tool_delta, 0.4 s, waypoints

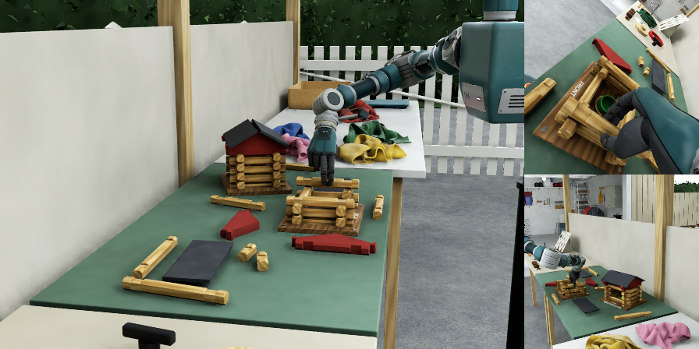R 178 434 1757, 1 100 -1, -21 -1 -98, 17, tips 15 31 124, 23 63 125, 7 62 125, -10 42 56, -22 42 51. Base. Camera 524, 0 23 97, 100 1 0

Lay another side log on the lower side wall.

R500500510500500500485t502519494i499490497m499490496r500499501l501500500 B500501500
